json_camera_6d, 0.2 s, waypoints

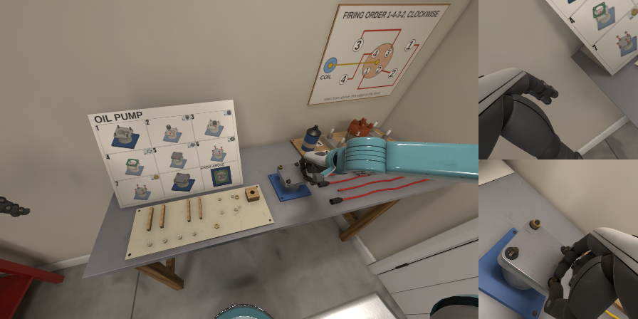R 225 61 538, 0 71 71, -16 -70 70, 2, tips 15 34 107, 19 57 108, 7 44 63. L -473 155 315, 0 71 70, 25 68 -69, 96, tips 15 12 123, 21 -106 124, 4 -106 125. Base. Head -14 44. Camera 481, 0 -71 -70
{"right": {"position": [0.225, 0.061, 0.538], "rotation": [-0.987, 0.115, -0.116, -0.163, -0.697, 0.698], "gripper": 0.002, "thumb": [0.015, 0.034, 0.107], "index": [0.019, 0.057, 0.108], "middle": [0.007, 0.044, 0.063]}, "left": {"position": [-0.473, 0.155, 0.315], "rotation": [0.969, -0.173, 0.176, 0.247, 0.678, -0.692], "gripper": 0.096, "thumb": [0.015, 0.012, 0.123], "index": [0.021, -0.106, 0.124], "middle": [0.004, -0.106, 0.125]}, "base": [0.000, 0.000, 0.000], "head": [-0.249, 0.775]}

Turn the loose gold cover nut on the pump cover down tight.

{"right": {"position": [0.225, 0.063, 0.537], "rotation": [-0.997, -0.051, 0.049, 0.071, -0.701, 0.710], "gripper": 0.000, "thumb": [0.021, 0.054, 0.094], "index": [0.023, 0.038, 0.094], "middle": [0.007, 0.044, 0.063]}, "left": {"position": [-0.473, 0.154, 0.316], "rotation": [0.969, -0.172, 0.176, 0.247, 0.678, -0.692], "gripper": 0.096, "thumb": [0.015, 0.012, 0.123], "index": [0.021, -0.106, 0.124], "middle": [0.004, -0.106, 0.125]}, "base": [0.000, 0.000, 0.000], "head": [-0.248, 0.776]}
